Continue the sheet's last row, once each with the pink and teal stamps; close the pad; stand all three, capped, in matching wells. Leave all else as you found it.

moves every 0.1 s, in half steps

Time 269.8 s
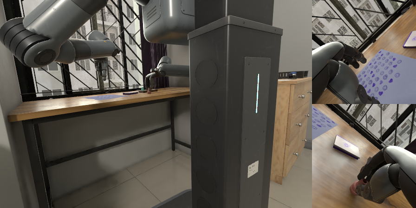C509 R487512511480595525441467574009t517534623i525560625m506559624r487541565e594490448 L426489469488595529537531412080t517502623i528405625m506405624r487459567e426473347

Rt502516495i499492497m500494497r500500497
R500496500m500493497r500500497
R500474500t502517494i499491497r500500497
R498448504r500500497e500488524
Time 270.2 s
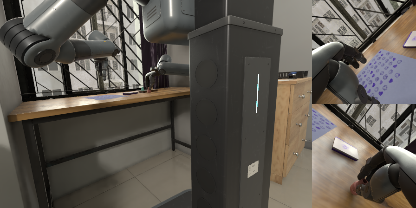C509 R487508511480595525441467574008t517535623i525560624m506559624r487541561e594490449 L426489469488595529537531412080t517502623i528405625m506405624r487459567e426473347

R500436522t502518494
R499442546502500502500r500501497
R499466572502500504500i499490497m500492497
R498488592502500504500t503519493
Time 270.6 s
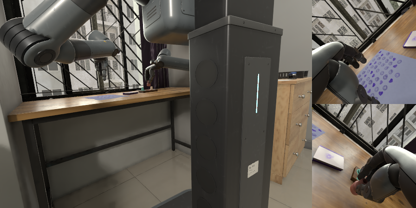C509 R487499523478594527442466574008t516535623i525560625m506559624r487541557e593485457 L426489469488595529537531412080t517502623i528405625m506405624r487459567e426473347

R499498598502500506500t503520492i499489496m500491496r500501499
R499500598504500506500t503522492i499488496m500490496
R499500598504500506500r500501499
R499500596504500506500
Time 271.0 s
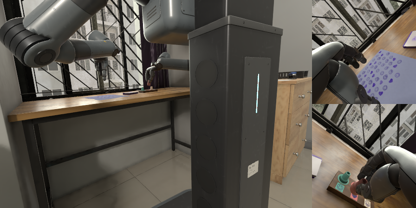C509 R486498545475592529443462573007t517535623i525560625m506559624r486542557e588481464 L426489469488595529537531412080t517502623i528405625m506405624r487459567e426473347

R498504590i499488495e476472536
R499508576502500504500e476476530
R501520550502500504500e483490511
R500528522504500504500e488504497
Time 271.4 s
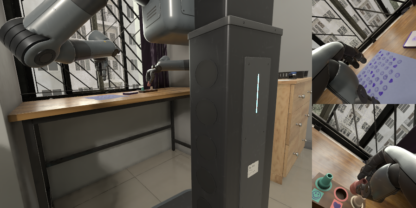C509 R486500558472591530444460572007t517535623i525559624m506559624r486543556e583476471 L426489469488595529537531412080t517502623i528405625m506405624r487459567e426473347

R500522506
hold
hold
hold
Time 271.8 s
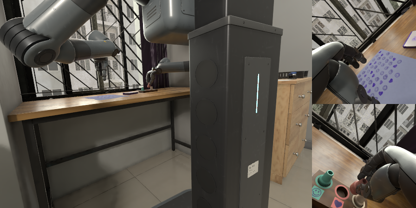C509 R486503559472591531444458572007t517535623i525559624m506559624r486543556e582477470 L426489469488595529537531412080t517502623i528405625m506405624r487459567e426473347

Re494506494
R498498498e483518485
Re474524478
Re472522478
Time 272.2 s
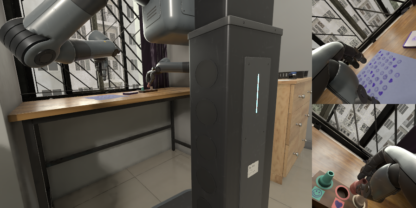C509 R486503559471591531444458572007t517535623i525559624m506559624r486543556e579480467 L426489469488595529537531412080t517502623i528405625m506405624r487459567e426474347

R500500500
hold
R502500500
hold
hold
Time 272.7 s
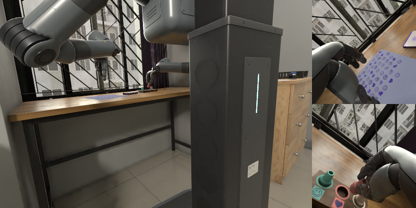C509 R486503559472591531444458572007t517535623i525559624m506559624r486543556e577481465 L426489469488595529537531412080t517502623i528405625m506405624r487459567e426473347

R487512485508502503500
R476524474517502507500
R482530477519502509500
R497526486515500509500
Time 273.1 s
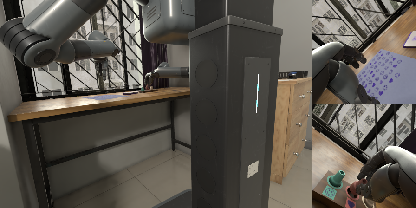C509 R482508555468585541448448568007t517535623i525559624m506559624r486543556e574487458 L426489469488595529537531412080t517502623i528405625m506405624r487459567e426473347

R505518492509500507500
R506506496502500502500
R500500500489500491500
R494498504477500482500
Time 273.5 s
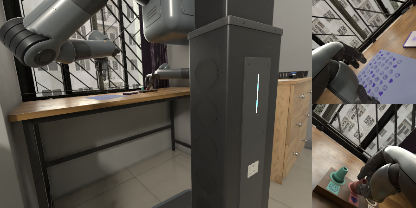C509 R483509555470587538446452569007t517535623i525559624m506559624r486543556e575488457 L426489469488595529537531412080t517502623i528405625m506405624r487459567e426473347

R493500509470500478500
R493502511470500478500
R491504513473500480500
R491504513479500481500
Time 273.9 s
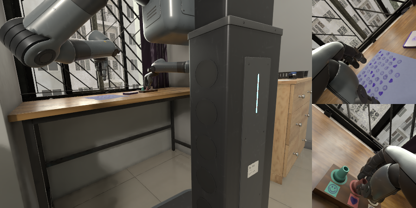C509 R482510557485597519441476577007t517535623i525559624m506559624r486543556e570479468 L426489469488595529537531412080t517502623i528405625m506405624r487459567e426473347

R494502506487500489500
hold
hold
hold
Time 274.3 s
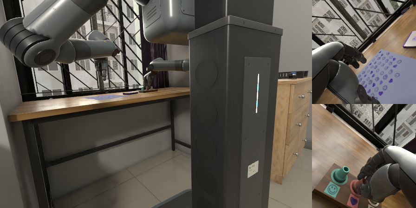C509 R481511557488598515440481578007t517535623i525559624m506559624r486543556e568476470 L426489469488595529537531412080t517502623i528405625m506405624r487459567e426473347

Rt502517494i499492497m500493497
Rt501506498i500497499m500498499
Rt500499500i500501500m500501500
R500498500t500499500i500501500m500501500
Rt500499500i500502500m500502500
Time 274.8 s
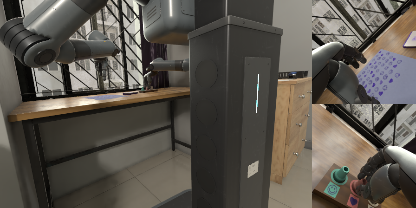C509 R481511557488598515440481578011t516533624i525561625m506560624r486543556e568476470 L426489469488595529537531412080t517502623i528405625m506405624r487459567e426473347

Rt500498500i500502500m500502500
Rt500494500i501506500m500506500r500499502
Rt500489500i501511500m500511500r500499505
Rt500485500i501515500m500515500r500497506
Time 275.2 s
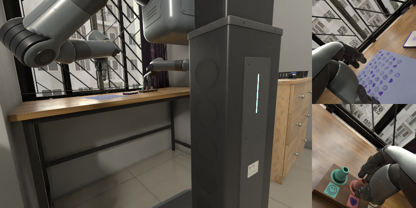C509 R481511557488598515440481578023t516527624i525567625m506566624r487542558e568476470 L426489469488595529537531412080t517502623i528405625m506405624r487459567e426473347

Rt500483500i502517500m500517500r500498506
Rt500486500i501513500m500514500r500499505
Rm500508500r500500504
hold
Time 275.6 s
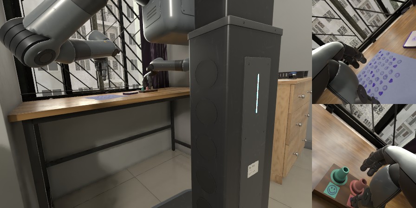C509 R481511557488598515440481578057t516510624i527584625m506584624r487540565e568476470 L426489469488595529537531412080t517502623i528405625m506405624r487459567e426473347

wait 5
R500498500
hold
R500496500
R500494500
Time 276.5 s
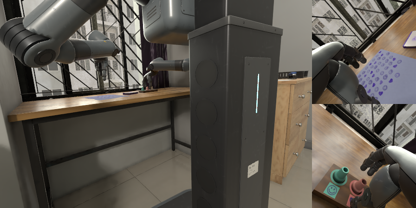C509 R481510557488598515440481578060t516509624i527585625m506585624r487540566e568476470 L426489469488595529537531412080t517502623i528405625m506405624r487459567e426473347

R500490500
R500484500
R500476500
R500468500
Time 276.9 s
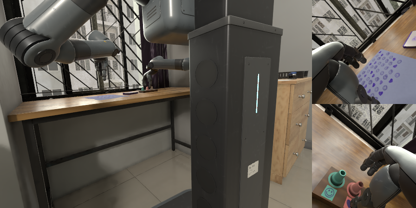C509 R481507557488598515440480578060t516509624i527585625m506585624r487540566e568475471 L426489469488595529537531412080t517502623i528405625m506405624r487459567e426473347

R502462498
R509458491502498502500
R521456483504500504500
R542460469506500506500
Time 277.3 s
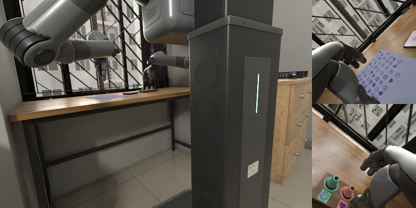C509 R483498555486598517440478577060t516509624i527585625m506585624r487540566e571476471 L426489469488595529537531412080t517502623i528405625m506405624r487459567e426473347

R557462456508500505500
R567464449508500505500
R567466447506500506500e578520465
R563468452506500506500
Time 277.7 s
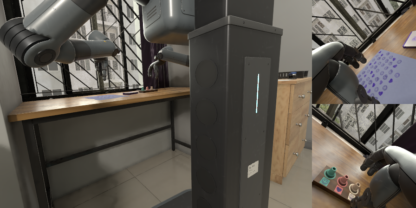C509 R497490545482596523441471576060t516509624i527585625m506585624r487540566e587481464 L426489469488595529537531412080t517502623i528405625m506405624r487459567e426473347

R555472456506500504500
R542480465504500504500
R530486476
R515494489500500500500
